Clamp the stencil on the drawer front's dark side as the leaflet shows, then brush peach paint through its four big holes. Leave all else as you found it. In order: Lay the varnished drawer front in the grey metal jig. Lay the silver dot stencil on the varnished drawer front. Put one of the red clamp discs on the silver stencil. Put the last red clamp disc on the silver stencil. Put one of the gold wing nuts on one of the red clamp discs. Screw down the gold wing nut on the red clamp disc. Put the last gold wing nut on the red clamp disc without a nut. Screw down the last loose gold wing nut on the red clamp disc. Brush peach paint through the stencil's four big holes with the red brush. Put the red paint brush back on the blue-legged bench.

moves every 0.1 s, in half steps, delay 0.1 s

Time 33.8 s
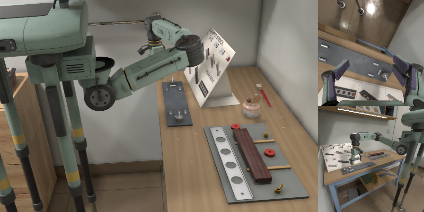C529 R494667631500600501455499589107e526609546

R564508404497474501500
R564506404498476499496
R564508404498476499500
R564506402498474499497e500516392
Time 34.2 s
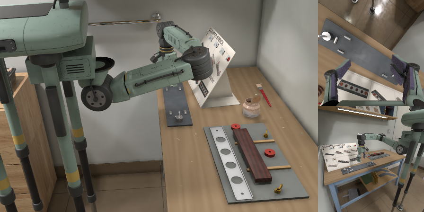C529 R507669611500600501439499579101e529613523

R564506404498474499500e493516394
R563506406498476499497e487520398
R564508404498476499500e480520400
R564506404498474499496e474518404
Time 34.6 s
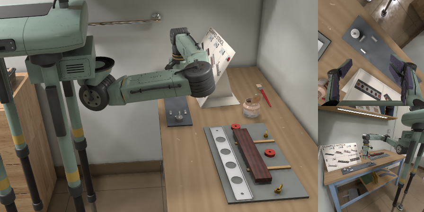C529 R521670591500600501425500567095e527617500

R563506406498474499500e471520414
R564506404498474499497e467522414
R560506407498476499500e464520422
R564506404500476500497e460518427
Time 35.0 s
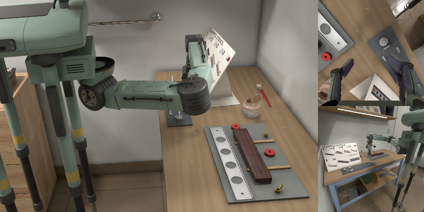C529 R534671570500600500414500551089e520622482

R563506406500476500500e460518433
R561506405498474499497e461516442
R563508406498474499500e463516449
R561508405498474499497e465514456
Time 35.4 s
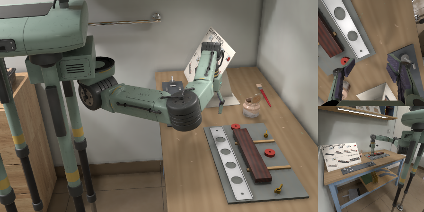C529 R547673550500600501406499534083e511626468

R561506405498476499500e467514461
R564506402498474499496e466510463
R563506406501474498500e472508471
R564506404499474497497e476504477
